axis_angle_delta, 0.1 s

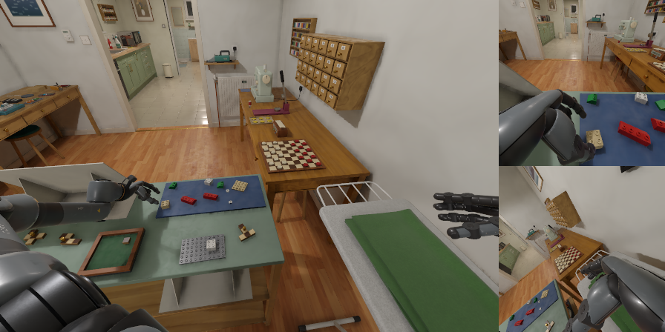R 506 -162 397, -2 88 -47, 96 -11 -25, 96, tips 17 -13 122, 29 106 124, 6 107 125, -18 107 121. L 437 684 72, 40 -43 -81, -59 -80 13, 30, tips 16 -14 123, 26 -78 125, 6 -44 75, -13 -40 67. Camera 126 44 684, 69 39 -60, 49 -87 0

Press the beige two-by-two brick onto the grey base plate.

right position: 0.0 -0.1 0.0; rotation: 0.95 -0.06 -0.31 0.1
left position: 0.2 -0.3 -0.8; rotation: 0.78 0.20 0.60 0.4; gripper: 3.0; thumb: 0.0 0.0 0.0; index: 0.0 0.0 0.0; middle: 0.0 0.0 0.0; ring: 0.0 0.0 0.0
